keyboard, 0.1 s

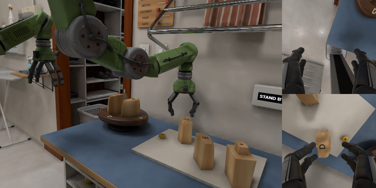R 192 258 847, 2 100 3, -99 1 11, 68, tips 19 -42 147, 18 42 147, -18 42 147, -18 -42 147. L -417 153 881, 0 100 0, 92 0 -39, 126, tips 18 74 147, 18 -74 147, -18 -74 147, -18 74 147. Base. Camera 403, 1 21 98, 100 -4 0

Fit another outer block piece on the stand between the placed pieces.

R> d4 f2 s1
